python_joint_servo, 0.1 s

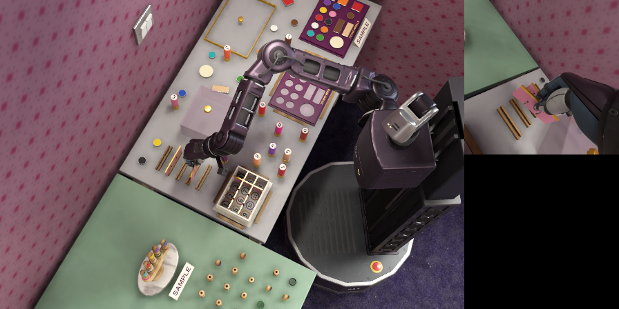R joints 107 22 -117 92 -115 64 -88, 594 -48 111, 2 1 -100, 98 -19 2, 0, tips 12 36 105, 19 47 105, 4 46 106, -8 34 50, -18 33 45. Torso joints 546. Base. Camera 540 567 1801, -3 -35 -94, -100 5 2
arm.servo_j([1.871, 0.378, -2.048, 1.606, -2.006, 1.112, -1.540])
arm.gripper.move(0.000)
arm.move_thumb(0.012, 0.036, 0.105)
arm.move_index(0.019, 0.047, 0.105)
arm.move_middle(0.004, 0.046, 0.106)
arm.move_ring(-0.008, 0.034, 0.050)
arm.move_little(-0.018, 0.033, 0.045)
torso.move(0.546)
base.move(0.000, 0.000, 0.000)

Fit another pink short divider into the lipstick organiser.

arm.servo_j([1.882, 0.429, -2.043, 1.721, -2.048, 1.035, -1.611])
arm.move_thumb(0.013, 0.052, 0.099)
arm.move_index(0.018, 0.040, 0.103)
arm.move_middle(0.004, 0.038, 0.102)
arm.move_ring(-0.008, 0.035, 0.048)
arm.move_little(-0.017, 0.033, 0.044)
